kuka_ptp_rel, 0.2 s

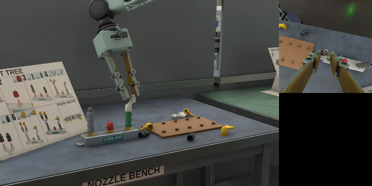R joints -53 73 41 18 90 43, 519 826 970, -48 -12 -87, -12 99 -7, 32. Torso joints 235. Base. Camera -731 1467 1263, 86 -47 -21, -48 -88 1

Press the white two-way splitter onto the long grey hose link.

PTP_REL {A1 0.28, A2 0.19, A3 -2.11, A4 -0.10, A5 1.90, A6 0.36}
